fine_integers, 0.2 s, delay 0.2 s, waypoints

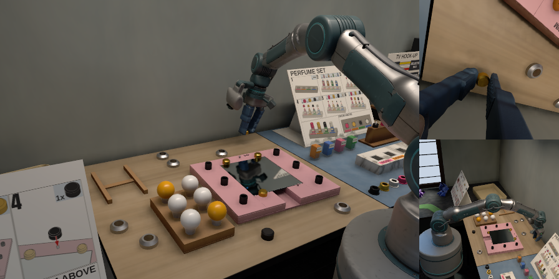R 775 -48 58, 6 21 -98, -24 95 19, 21. Base. Camera -226 569 514, 83 -40 -39, -42 -91 4
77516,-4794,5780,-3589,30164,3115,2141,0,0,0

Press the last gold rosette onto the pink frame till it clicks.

68084,-3775,6780,-3453,30240,3115,0,3,-104,-2
